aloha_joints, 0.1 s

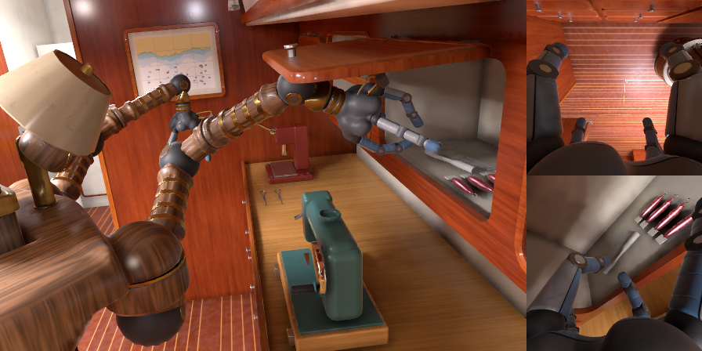R joints -45 108 49 115 93 65 -40, 647 -500 1367, 63 -63 -45, -32 31 -89, 26, tips 0 -23 179, 146 0 158, 0 23 179, -146 0 158. L joints 48 111 -81 59 104 -108 104, 779 468 1148, 0 0 -100, 0 -100 0, 195, tips 0 110 179, 110 0 179, 0 -110 179, -110 0 179. Torso joints 152. Camera -249 -853 1618, 70 63 -34, 65 -76 -8
[0.842, 1.936, -1.411, 1.023, 1.814, -1.888, 1.821, 1.00, 0.000, 0.110, 0.179, 0.110, 0.000, 0.179, 0.000, -0.110, 0.179, -0.110, 0.000, 0.179, -0.787, 1.885, 0.862, 2.003, 1.623, 1.134, -0.694, 0.13, 0.000, -0.023, 0.179, 0.146, 0.000, 0.158, 0.000, 0.023, 0.179, -0.146, 0.000, 0.158, 0.152]

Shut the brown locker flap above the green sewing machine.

[0.842, 1.937, -1.411, 1.024, 1.813, -1.888, 1.822, 1.00, 0.000, 0.110, 0.179, 0.110, 0.000, 0.179, 0.000, -0.110, 0.179, -0.110, 0.000, 0.179, -0.857, 1.850, 0.798, 2.081, 1.625, 1.120, -0.719, 0.13, 0.000, -0.023, 0.179, 0.146, 0.000, 0.157, 0.000, 0.023, 0.178, -0.146, 0.000, 0.157, 0.153]
